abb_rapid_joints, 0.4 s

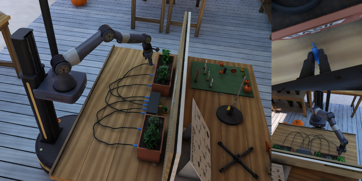R joints -41 71 36 -11 63 45, 606 428 42, 26 0 -97, 1 -100 0, 12. Torso joints 498. Base. Camera 781 -1210 1222, -13 73 -67, 98 20 3
MoveAbsJ [-41.2,70.6,35.8,-10.9,62.5,44.8], vmax, fine, tool0;
g_MoveTo 12.3;
Set_torso [498.3];
Set_base [0.0,0.0,0.0];

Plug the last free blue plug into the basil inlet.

MoveAbsJ [-39.7,71.5,34.0,-10.5,63.2,43.0], vmax, fine, tool0;
g_MoveTo 0.4;
Set_base [0.1,0.1,0.0];
